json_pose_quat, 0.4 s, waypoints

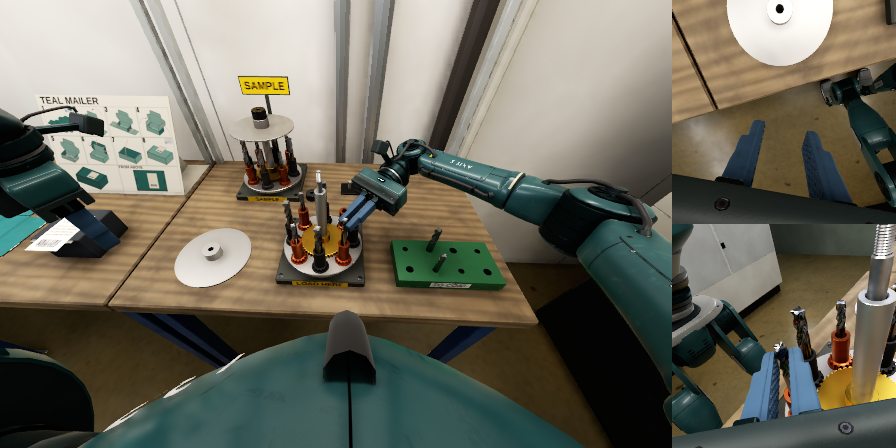R 430 -8 160, -67 67 -34, 71 71 0, 11. L 320 371 230, 0 -1 -100, -50 -87 0, 36. Base. Camera 110 3 486, 69 3 -72, 4 -100 0
{"right": {"position": [0.430, -0.008, 0.160], "rotation": [0.533, -0.313, -0.755, -0.220], "gripper": 0.011}, "left": {"position": [0.320, 0.371, 0.230], "rotation": [0.002, 0.966, -0.258, 0.002], "gripper": 0.036}, "base": [0.000, 0.000, 0.000]}

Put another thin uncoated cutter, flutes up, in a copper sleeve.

{"right": {"position": [0.430, -0.008, 0.151], "rotation": [0.529, -0.312, -0.758, -0.221], "gripper": 0.000}, "left": {"position": [0.320, 0.371, 0.231], "rotation": [-0.001, 0.965, -0.261, 0.002]}}
